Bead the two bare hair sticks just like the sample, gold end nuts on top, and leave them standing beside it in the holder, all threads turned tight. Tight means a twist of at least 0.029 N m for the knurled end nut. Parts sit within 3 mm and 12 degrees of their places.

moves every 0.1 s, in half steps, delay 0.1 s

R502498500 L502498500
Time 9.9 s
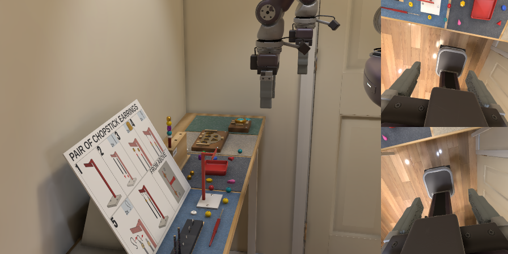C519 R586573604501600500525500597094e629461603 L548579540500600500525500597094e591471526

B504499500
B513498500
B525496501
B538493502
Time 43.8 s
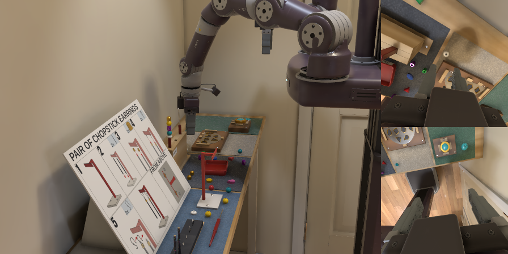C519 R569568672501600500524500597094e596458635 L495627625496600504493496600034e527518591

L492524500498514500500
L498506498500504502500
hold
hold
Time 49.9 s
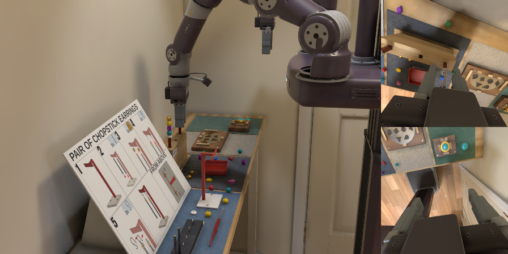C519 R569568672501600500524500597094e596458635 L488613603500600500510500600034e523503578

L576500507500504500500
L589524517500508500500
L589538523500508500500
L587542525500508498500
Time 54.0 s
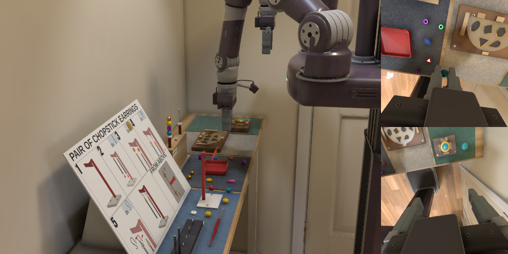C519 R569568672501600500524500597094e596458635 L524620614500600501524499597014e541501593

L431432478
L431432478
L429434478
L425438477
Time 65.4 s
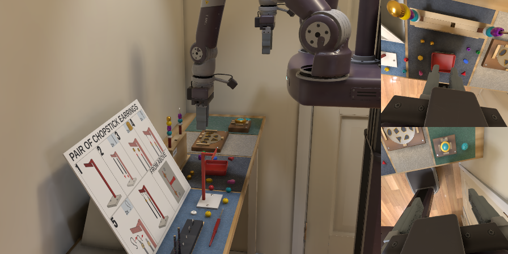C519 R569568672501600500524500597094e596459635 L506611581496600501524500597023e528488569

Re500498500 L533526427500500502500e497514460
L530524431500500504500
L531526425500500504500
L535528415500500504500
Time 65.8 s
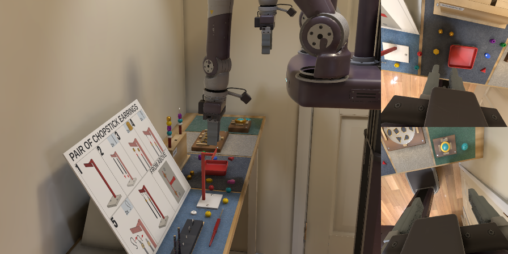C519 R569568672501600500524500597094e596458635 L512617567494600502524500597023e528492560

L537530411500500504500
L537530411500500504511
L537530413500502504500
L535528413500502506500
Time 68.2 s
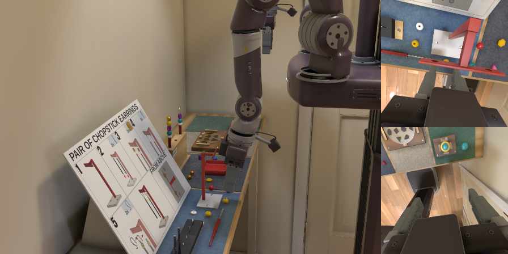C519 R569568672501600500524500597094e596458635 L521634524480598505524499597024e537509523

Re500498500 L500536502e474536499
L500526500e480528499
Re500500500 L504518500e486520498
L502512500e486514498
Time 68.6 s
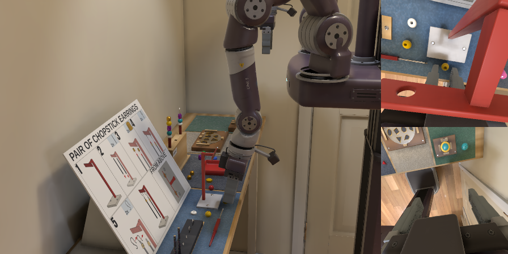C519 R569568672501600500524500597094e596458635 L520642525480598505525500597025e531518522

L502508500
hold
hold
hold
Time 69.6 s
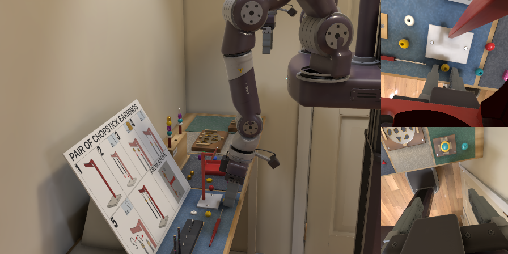C519 R569568672501600500524500597094e596458635 L521645525480598505524500597025e529520522

hold
hold
hold
L502494500
L506468500
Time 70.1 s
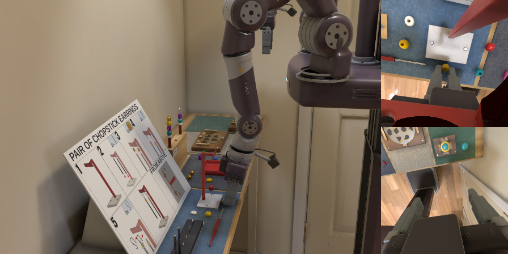C519 R569568672501600500524500597094e596458635 L521645525480598505524500597014e529520522

L508438498
L508416500
L506404502
L502400504
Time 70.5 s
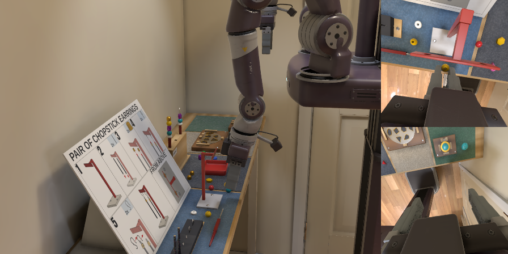C519 R569568672501600500524500597094e596458635 L522633525479598505524501597014e533508523

L498400508
L494400514
L491404522
L481414541
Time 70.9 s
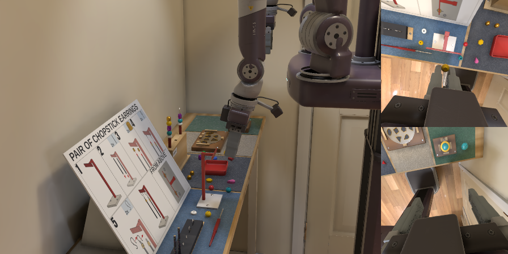C519 R569568672501600500524500597094e596458635 L522611527479598504524501597014e542486526

L474430559
L469450575
L463468587
L461484593
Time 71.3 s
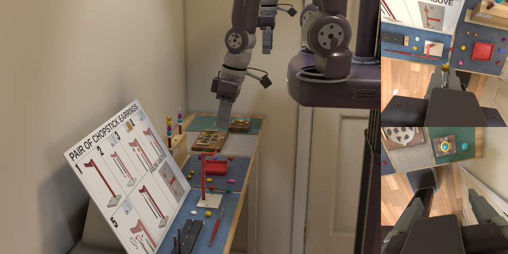C519 R569568672501600500524500597094e596458635 L516594541479598503524502597014e547472536

L461494595
L463500597
L463502595
L463502595502500500500
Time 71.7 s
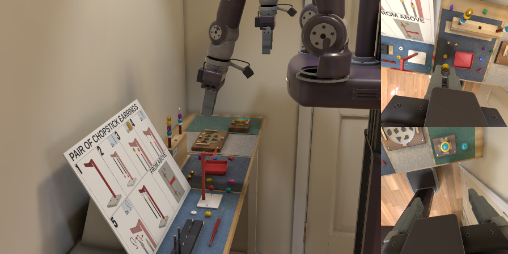C519 R569568672501600500524500597094e596458635 L508592559479598504524502597014e546473547

L463502597
L461500597
L461500595
L461502595
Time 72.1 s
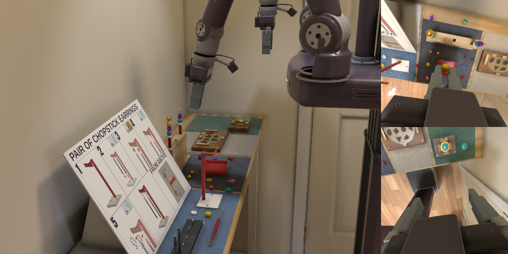C519 R569568672501600500524500597094e596458635 L498593582480598503524501597014e542478558

L463506591
L469510577
L476512559
L487508532
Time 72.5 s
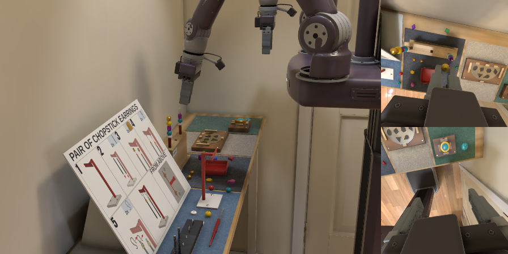C519 R569568672501600500524500597094e596458635 L491594600480598504524501597014e538485569

hold
hold
L502496498
hold
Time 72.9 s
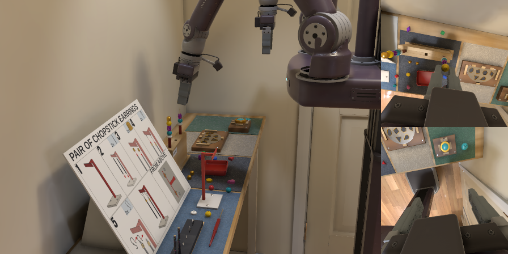C519 R569568672501600500524500597094e596458635 L490595603480598504524501597014e537488571

hold
L500508498
L500516498
L502518496502502500500
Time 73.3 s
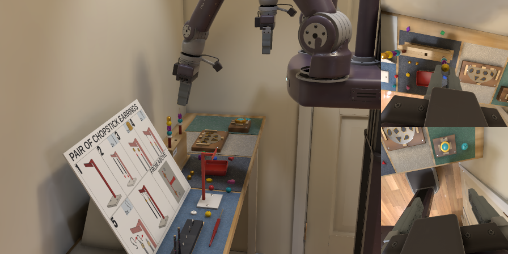C519 R569568672501600500524500597094e596458635 L489596603480598504524501597014e536488571

L504518496
L502524498
L502530498
L502520498
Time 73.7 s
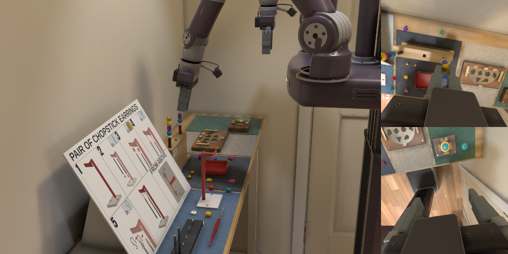C519 R569568672501600500524500597094e596458635 L489602603480598505525500597014e535491573

hold
hold
hold
hold
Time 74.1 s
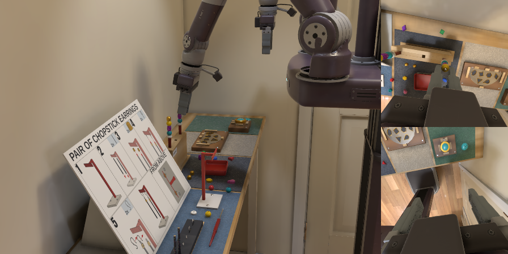C519 R569568672501600500524500597094e596458635 L489603603480598505525500597014e534493573

L502498496
hold
hold
hold
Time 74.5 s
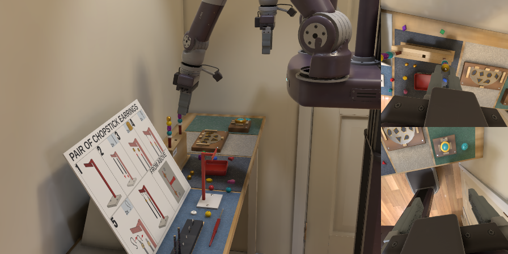C519 R569568672501600500524500597094e596458635 L489603603480598505525500597014e534493573

hold
hold
L502498498500500500512
hold
hold
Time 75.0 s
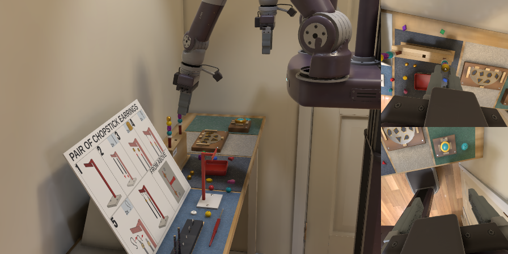C519 R569568672501600500524500597094e596458635 L489603603480598505525500597016e534493573

hold
L504484494
L510456488500500498500
L521456469498500494500
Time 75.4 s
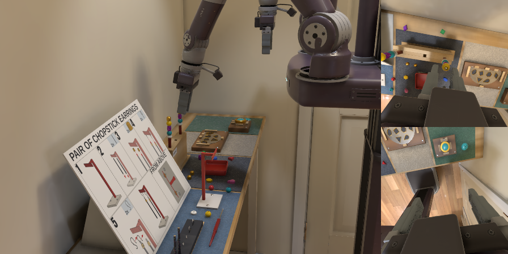C519 R569568672501600500524500597094e596458635 L490601602480598505525500597026e534492573

L534486439496500488500
L535524423495500484508
L527554425496500486500
L520574433496500486500
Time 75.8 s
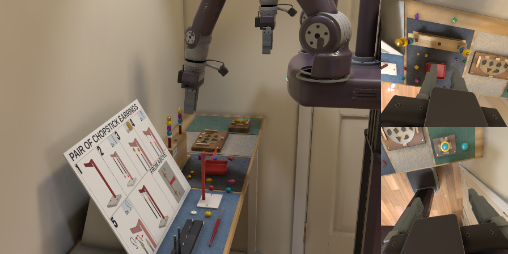C519 R569568672501600500524500597094e596458635 L496599592487599503525500597030e535486567

L512582444498500488500
L506588452498500490500
L499590460498500494500
L497584466498500496500
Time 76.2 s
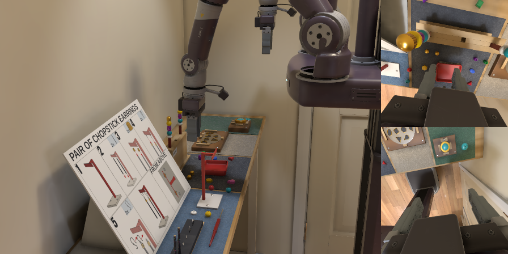C519 R569568672501600500524500597094e596458635 L498620578498600501525500597034e526498565

L495568474498500496500
L497542484
L500518492
hold
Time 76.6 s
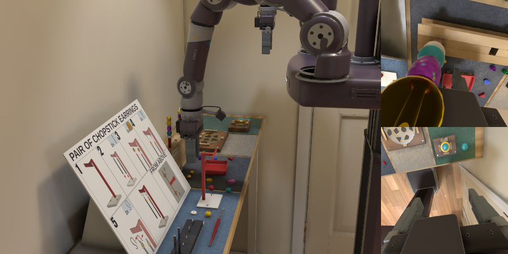C519 R569568672501600500524500597094e596458635 L497633574501600500525500597034e519511564

hold
hold
L502498500500484500500
L502498502500470500500
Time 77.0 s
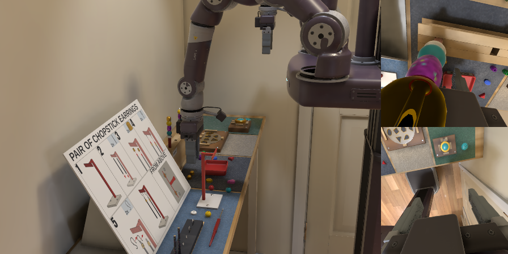C519 R569568672501600500524500597094e596458635 L497633574500600500525500597034e519511564

L504498502502466500500
L506498500502464500500
L506498500500464500500
L504498500500466500500
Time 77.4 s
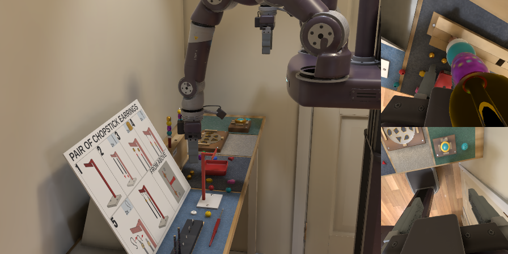C519 R569568672501600500524500597094e596458635 L497633574500600500497500600034e519511564

L504498500500466500500
L504498500500470500500
L504498500500482500500
hold
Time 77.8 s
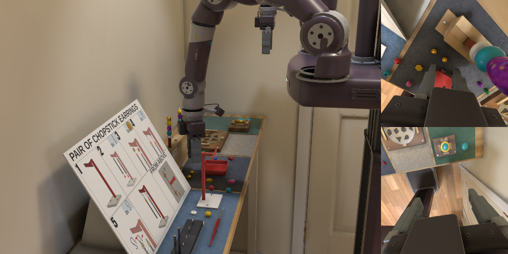C519 R569568672501600500524500597094e596458635 L498633575500600500474500597034e519511564

hold
L502500498500500502488
hold
hold
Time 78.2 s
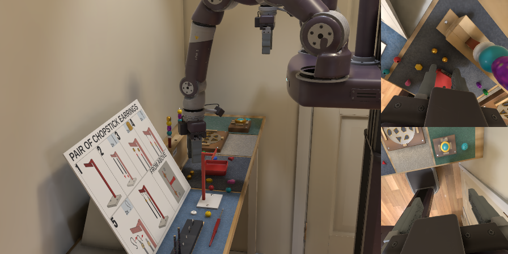C519 R569568672501600500524500597094e596458635 L498633574500600500473500596022e519511564

hold
L502502498
L502518498
L502534498500502500500
L502540498
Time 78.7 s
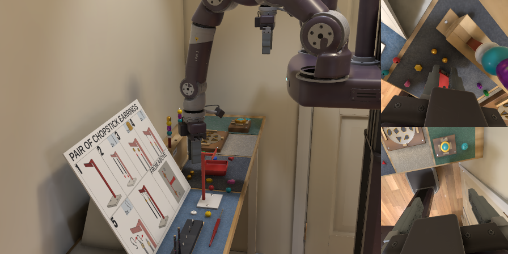C519 R569568672501600500524500597094e596458635 L498635574500600500473500596022e519512565

L502536498
L502528498
L502522498
L502516498
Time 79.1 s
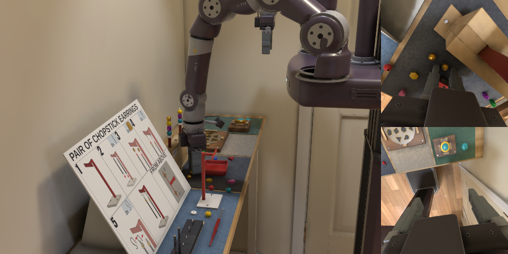C519 R569568672501600500524500597094e596458635 L498643574500600500474500596022e517520566

L502510498
hold
hold
L502500500
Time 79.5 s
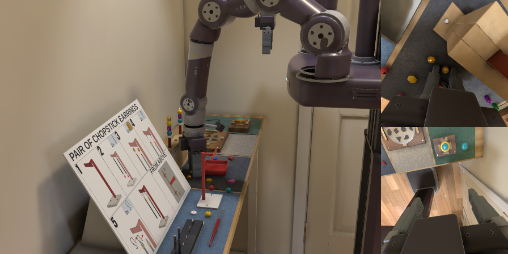C519 R569568672501600500524500597094e596458635 L498645574500600500474500596022e517522566

L502498500500500500478
hold
hold
hold
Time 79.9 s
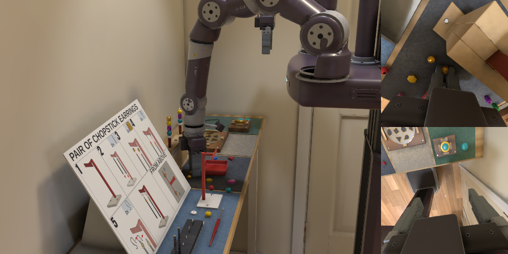C519 R569568672501600500524500597094e596458635 L498645574500600500474500596012e517522566

L502494498
L500470498
L500442500
L498422508500502500500
L497414518500504500500
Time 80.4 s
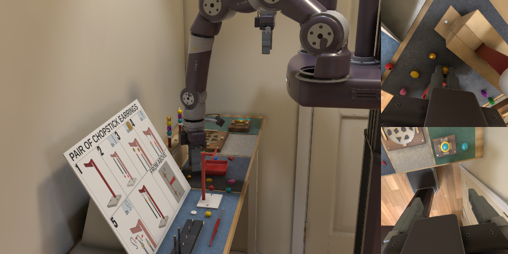C519 R569568672501600500524500597094e596458635 L498639575499600500474500596012e518516565

L493410526500506498500
L491408530500508498500
L491410532500508498500
L489410534500508498500
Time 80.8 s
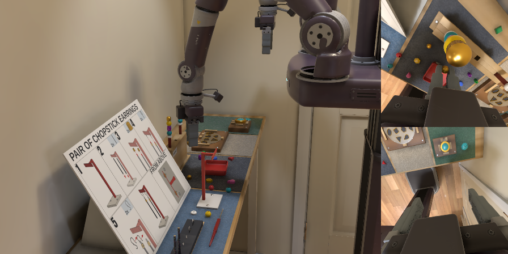C519 R569568672501600500524500597094e596458635 L497620580499600500478500597012e524501565

L487414540500510498500
L486420551500510500500
L482432563500510500500
L478446569500508500500
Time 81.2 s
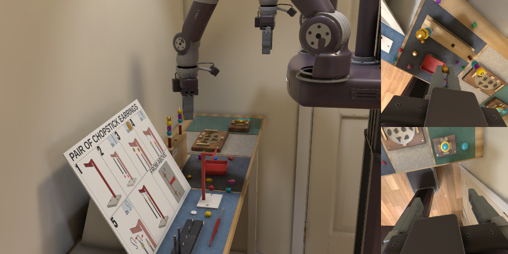C519 R569568672501600500524500597094e596458635 L494601589499600500484500599012e530490566

L480468565500506500500
L486486553502506500500
L493494528502504500500
hold
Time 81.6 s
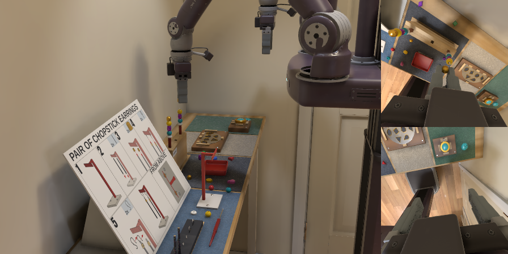C519 R569568672501600500524500597094e596458635 L490594602500600500490500599012e531491572

L502498498
hold
L502502498
L504516498
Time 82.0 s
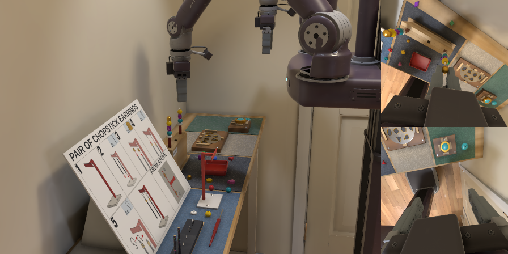C519 R569568672501600500524500597094e596458635 L489593604499600500490500599012e531491572

L506526498
L504524498500500500500
L502518498
L502514498
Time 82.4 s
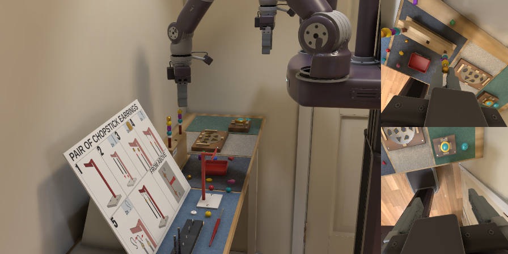C519 R569568672501600500524500597094e596458635 L490598604500600500490500599012e530494573

L502508498
hold
hold
L502502498500500498510
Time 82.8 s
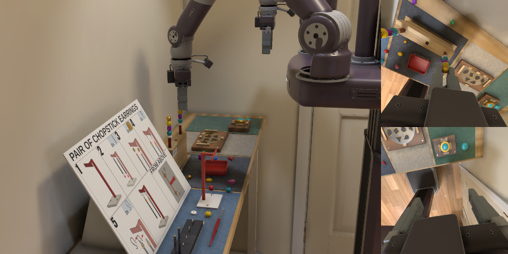C519 R569568672501600500524500597094e596458635 L490600604500600500490500599012e529495574

L502502498500500498508
hold
hold
L496496496
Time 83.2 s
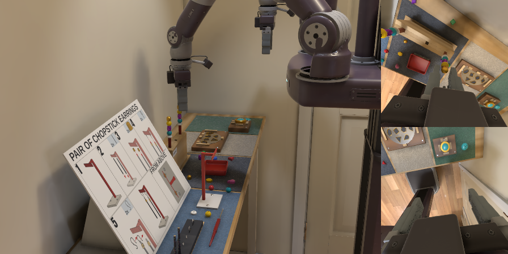C519 R569568672501600500524500597094e596458635 L490601604500600500490500599020e529496574

L488494494
L486494496500478500500
L492496498500440500500
L498498498500412502500
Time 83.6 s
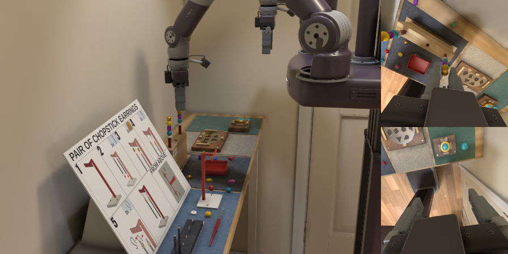C519 R569568672501600500524500597094e596458635 L488600603501600500484500599020e528496574

L502498498500406502500
L502498498500404502500
L502498498502404500500
L502498498502404500500
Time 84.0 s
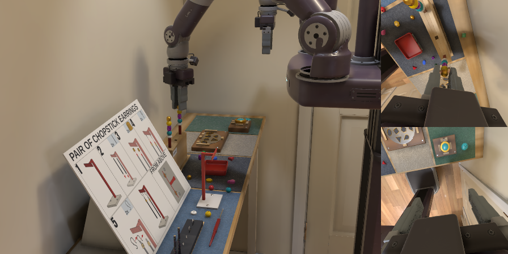C519 R569568672501600500524500597094e596458635 L487600603500600499425500566020e528496574

L500498498500404500500
L502498498500404500500
L502498498500404500500
L502498498500406500500
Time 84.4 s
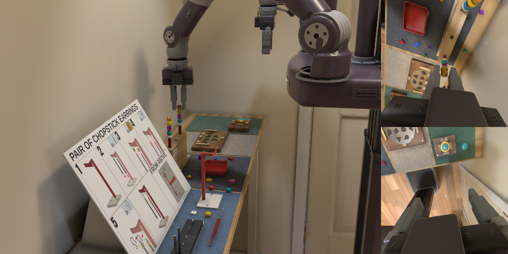C519 R569568672501600500524500597094e596458635 L487600603500600500400500498020e528496573

L502498498500406500500
L502498498500426502500
L502498498500464502500
L502498498500492500500
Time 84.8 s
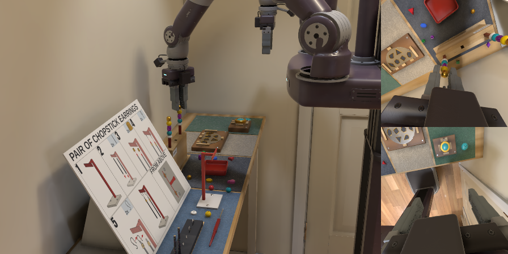C519 R569568672501600500524500597094e596458635 L487600603500600500419500441020e528496573

hold
L500498498500502500480
hold
L502498498500500500500
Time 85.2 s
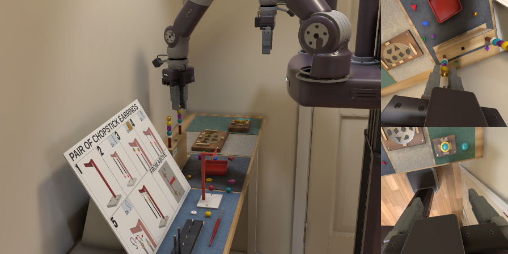C519 R569568672501600500524500597094e596458635 L487600603500600500425500434016e528496573

hold
L502498498500524500500
L502498498500570500500
L502498498500600500500
